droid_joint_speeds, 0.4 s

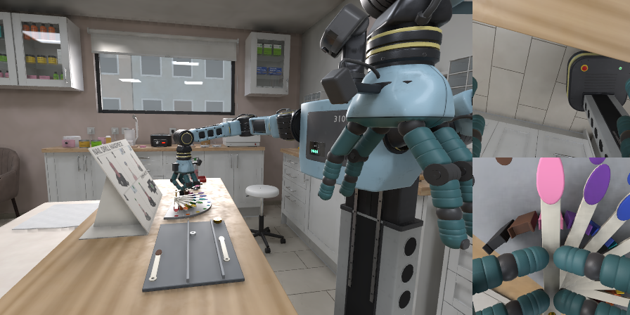R joints 76 89 -85 98 88 -81 -105, 406 -492 57, 0 0 -100, -41 91 0, 2, tips 19 -9 109, 19 9 109, -19 9 109, -19 -9 109. L joints -11 113 26 113 117 -93 121, 392 349 257, 0 0 -100, 0 -100 0, 112, tips 19 66 131, 19 -66 131, -19 -66 131, -19 66 131. Torso joints 695. Base. Camera 640 509 336, -42 -90 -13, -91 42 1

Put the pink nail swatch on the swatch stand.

[-0.01, 0.00, -0.01, 0.00, 0.00, 0.02, 0.00, 1.00, 0.000, 0.000, 0.000, 0.000, 0.000, 0.000, 0.000, 0.000, 0.000, 0.000, 0.000, 0.000, 0.00, 0.00, 0.00, 0.00, 0.00, 0.00, 0.00, 0.00, 0.000, 0.000, 0.000, 0.000, 0.000, 0.000, 0.000, 0.000, 0.000, 0.000, 0.000, 0.000, 0.000, 0.000, 0.000, 0.000]
